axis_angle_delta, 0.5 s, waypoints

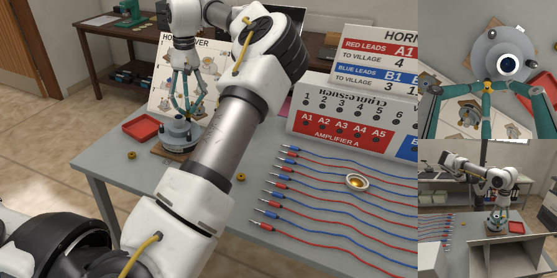R 680 -32 930, 0 0 -100, 2 100 0, 13, tips 0 -13 199, 12 7 199, -11 4 198. Base. Camera 0 -333 1385, 75 25 -61, 32 -95 0

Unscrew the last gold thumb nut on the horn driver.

position: 0.0 -0.1 -0.4; rotation: 0.00 0.00 1.00 71.5; gripper: 1.3; index: -0.1 -0.1 0.0; middle: 0.0 0.6 0.2
base: 0.0 0.0 0.0
